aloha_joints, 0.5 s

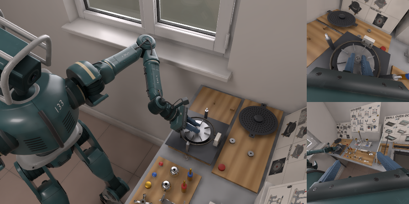R joints 97 89 -39 124 -50 73 8, 316 -243 458, 56 68 -47, 73 -67 -10, 110. L joints 97 97 -119 133 18 -69 -87, 400 471 91, 64 47 -61, 58 -81 -1, 20. Torso joints 381. Base. Camera 779 -94 994, -51 45 -74, 70 71 -6
[1.693, 1.693, -2.084, 2.325, 0.322, -1.199, -1.518, 0.18, 1.701, 1.556, -0.679, 2.164, -0.874, 1.273, 0.147, 1.00, 0.381, 0.000, 0.000, 0.000]

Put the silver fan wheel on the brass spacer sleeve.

[1.678, 1.683, -2.095, 2.319, 0.294, -1.192, -1.491, 0.00, 1.701, 1.556, -0.679, 2.164, -0.874, 1.273, 0.147, 1.00, 0.381, 0.000, 0.000, 0.000]
